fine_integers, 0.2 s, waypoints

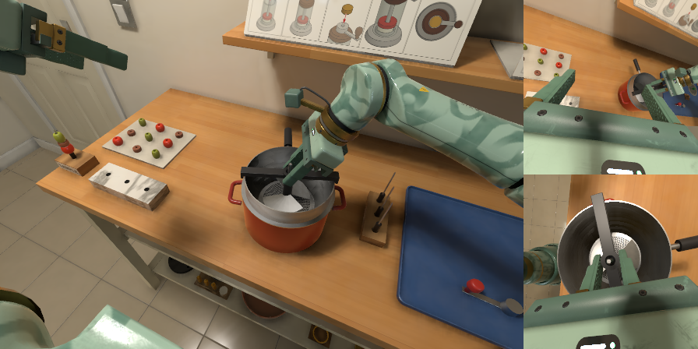R 466 117 1035, -15 46 -87, 94 33 1, 27. L 369 403 1246, 77 -22 -60, -11 -97 21, 110. Base. Camera 130 32 1393, 63 28 -73, 40 -92 0
46574,11688,103502,-15648,-22026,-4156,2713,36879,40258,124554,26169,-192,12609,11000,0,0,0

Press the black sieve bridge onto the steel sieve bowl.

46655,11631,101960,-15750,-22084,-3969,0,37110,40288,124487,26180,-186,12582,11000,7,0,-1
